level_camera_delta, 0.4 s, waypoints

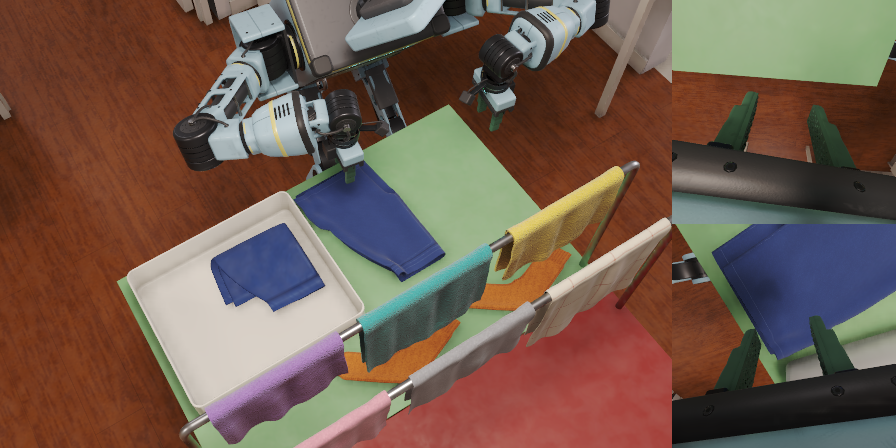R -45 1461 959, -2 100 0, 38 1 -92, 50. L 294 1462 1095, 0 100 -1, -39 1 92, 50. Base. Camera 2372, -4 87 49, 100 4 0

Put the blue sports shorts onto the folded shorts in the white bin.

R499500500 L500500500 B519442522
